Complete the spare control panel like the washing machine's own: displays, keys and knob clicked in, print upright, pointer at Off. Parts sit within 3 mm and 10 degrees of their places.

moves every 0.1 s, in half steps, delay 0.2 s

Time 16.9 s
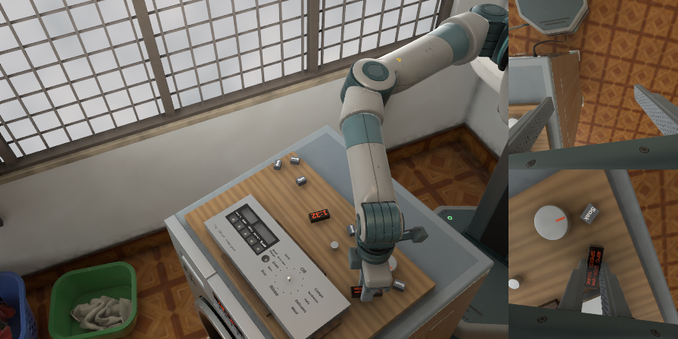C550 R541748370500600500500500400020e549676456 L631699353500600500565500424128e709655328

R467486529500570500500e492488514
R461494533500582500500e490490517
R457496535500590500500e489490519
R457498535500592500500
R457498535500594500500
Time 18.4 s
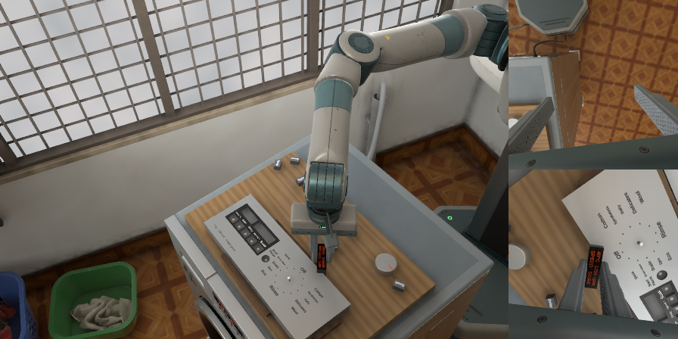C550 R516744389500600500404500530020e541669471 L631699353500600500565500424128e709655328

R457498535500594500500
R456498537500592500500
R457498535500592500500
R456498537499592502500
R457498535499594502500
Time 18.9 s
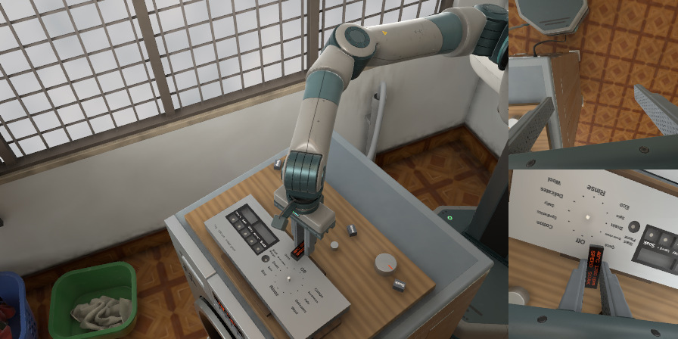C550 R507744396500600500445500584020e539668475 L631699353500600500565500424128e709655328

R459496536500594500500
R459498536500594500500
R456498537500592500500
R456498537500592500500e500500500
R456498537500594500500
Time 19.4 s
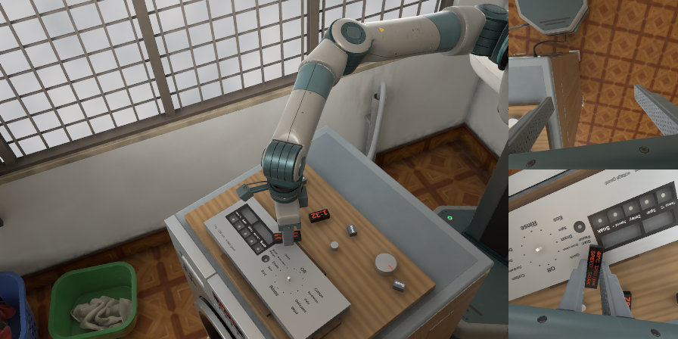C550 R499744403500600500505500600020e538668479 L631699353500600500565500424128e709655328

R457498535500592500500
R461500533500588500500
R463502532500580500500
R473506525500562500500
R481510518501542503500
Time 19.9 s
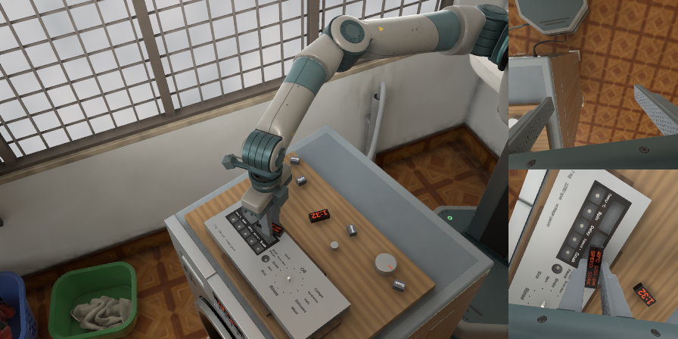C550 R490744410500600500566500575020e537668481 L631699353500600500565500424128e709655328

R491512509
R497512505
R502508505500502500500
hold
hold
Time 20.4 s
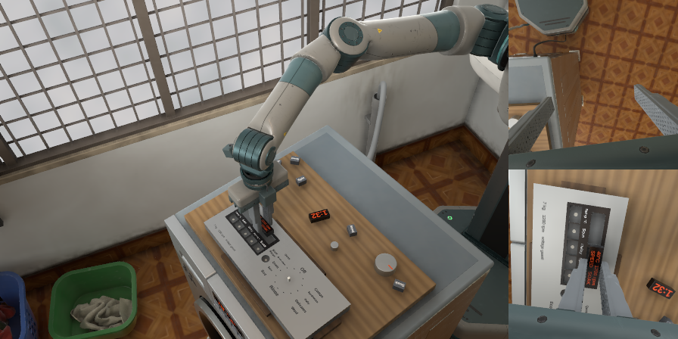C550 R486746412499600500582500557020e537669481 L631699353500600500565500424128e709655328

R501498503
hold
hold
R505498494
R506500487498498499500
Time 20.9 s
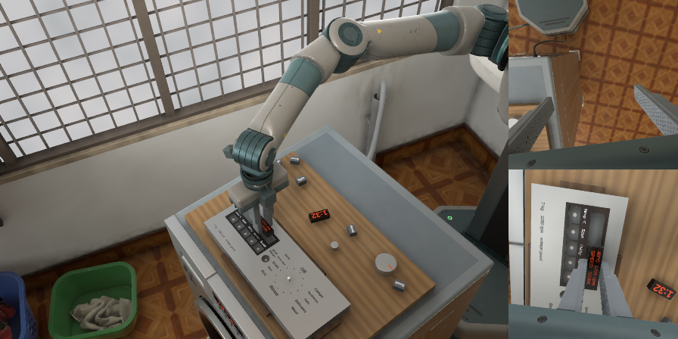C550 R486747412500600500582500557020e537669481 L631699353500600500565500424128e709655328

R506504487
R503508493
R500510500
R501512503
R500512504
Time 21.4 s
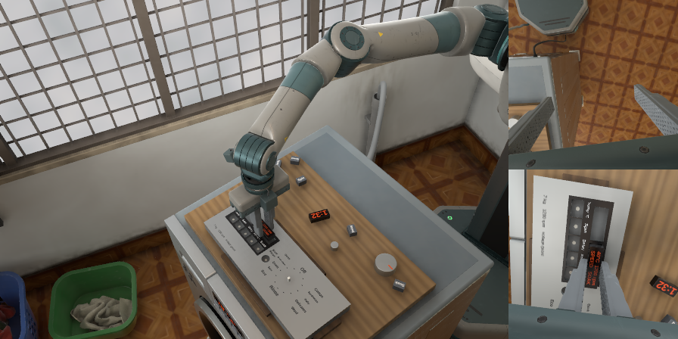C550 R487748410500600500582500557020e537670479 L631700353500600500565500424128e709655328

R502510505
hold
R501502503
R501500503
R501500503500500500510
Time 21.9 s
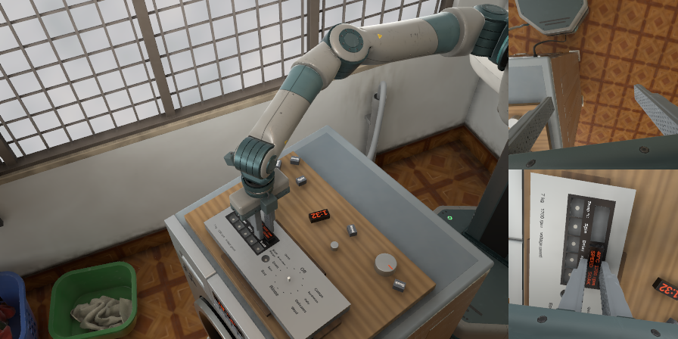C550 R487750410500600500582500557020e537671479 L631699353500600500565500424128e709655328

R501498503500500500506
hold
hold
hold
R502496505
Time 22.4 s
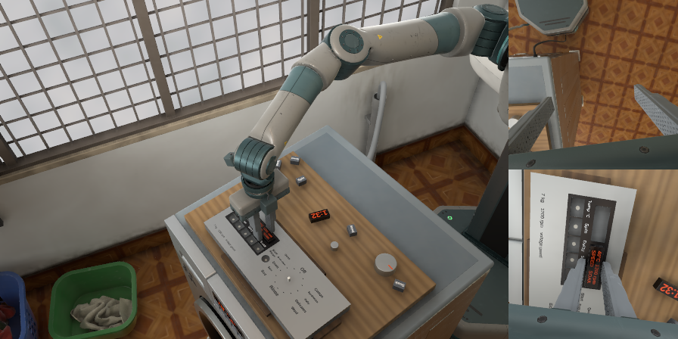C550 R487750410500600500582500557026e537672478 L631699353500600500565500424128e709655328

R502492505
hold
hold
hold
R501498503500500500474
hold
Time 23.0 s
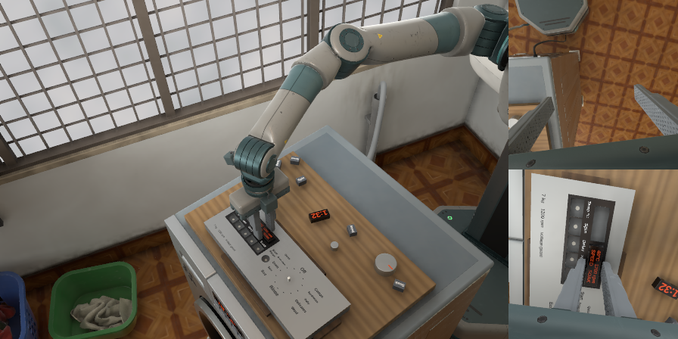C550 R487749410500600500582500557026e537671479 L631699353500600500565500424128e709655328

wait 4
R500504504
R500510504
R500518504
R500524504
R500526504
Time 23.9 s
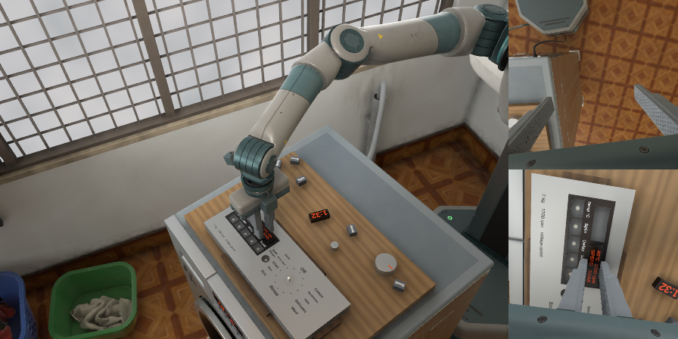C550 R487749410500600500582500557020e537671478 L632699353500600500565500424128e709655328

R500528504
R500528504
hold
R500516504
R500506504
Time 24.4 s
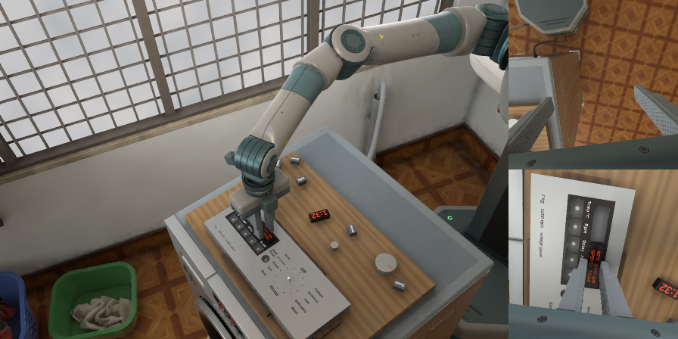C550 R487750410500600500582500557020e537672478 L632699353500600500565500424128e709655328

R500500504
R500494504
hold
hold
hold
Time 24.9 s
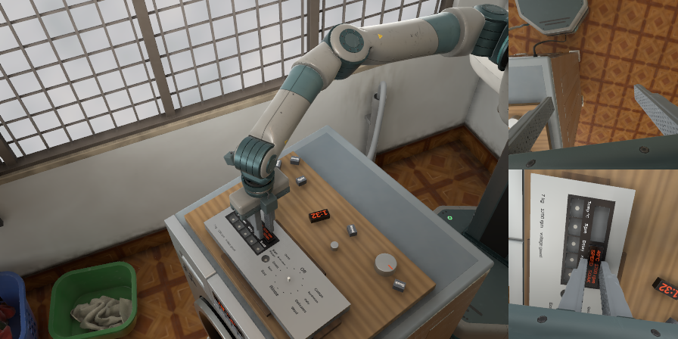C550 R487750410500600500582500557020e537671479 L631700353500600500565500424128e709655328

R503494503500500500510
R503494503500500500506
hold
hold
R500500504
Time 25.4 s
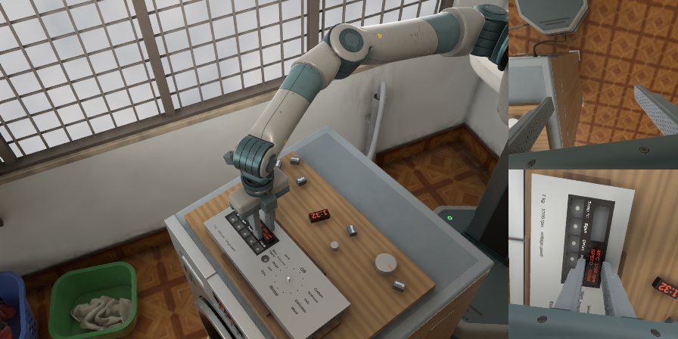C550 R487749410500600500582500557026e537671479 L632699353500600500565500424128e709655328

R500494504
R502486505500498500500
R505476504500496500500
R510474507500492500511
R523478513500478500500
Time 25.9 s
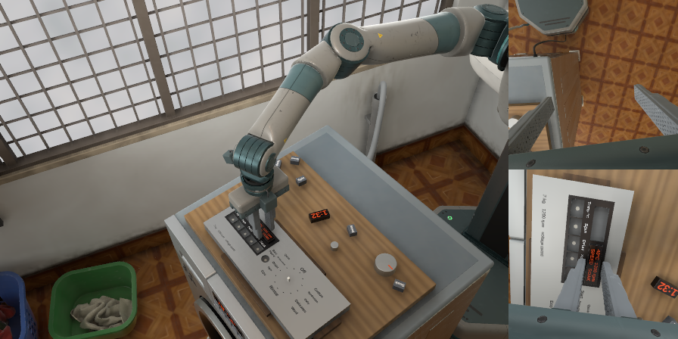C550 R487747410500600500581500558026e537670479 L631699353500600500565500424128e709655328

R541486521500460500500
R559492529500438500500
R574496536500424500500
R581498539498416499500e486470568
R585498539498414499500
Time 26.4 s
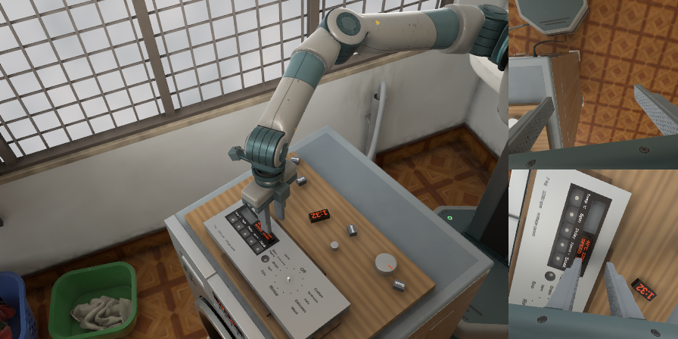C550 R496744414500600501559500581037e535664489 L631699353500600500565500424128e709655328

R585498539499412497500
R585498539501414498500
R578502536501418498500
R570504534501428498500
R552510526501448498500
